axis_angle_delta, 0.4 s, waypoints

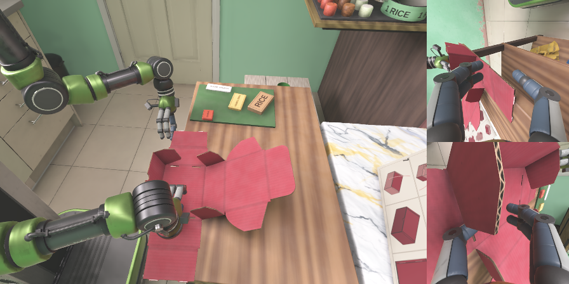R 476 55 30, 2 75 -67, -5 67 74, 26, tips 0 -20 144, 12 23 147, -12 22 146. L 393 316 11, 11 -82 -56, 14 57 -81, 50, tips 0 35 146, 12 -33 147, -12 -33 147. Base. Camera 599 -277 663, -5 66 -75, 100 7 -1

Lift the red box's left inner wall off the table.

right position: 0.0 -0.2 -1.2; rotation: 0.03 0.98 0.18 0.2; gripper: 6.2; thumb: 0.0 -3.6 0.2; index: 0.0 0.0 0.0; middle: 0.0 0.0 0.0
left position: 2.0 -0.4 3.9; rotation: 0.69 0.37 0.62 0.2; thumb: 0.0 0.0 0.0; index: 0.0 0.0 0.0; middle: 0.0 0.0 0.0
base: 0.0 0.0 0.0
